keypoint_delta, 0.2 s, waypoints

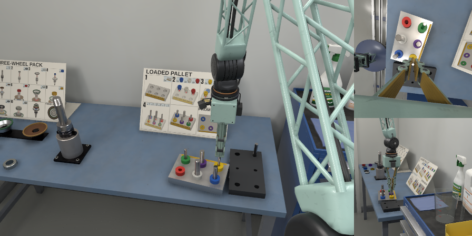R 147 692 794, 0 100 0, 17 0 99, 8. Base. Camera 816, -1 56 83, 100 2 0

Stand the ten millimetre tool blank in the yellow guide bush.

R500505499502501509499501493 B500500500
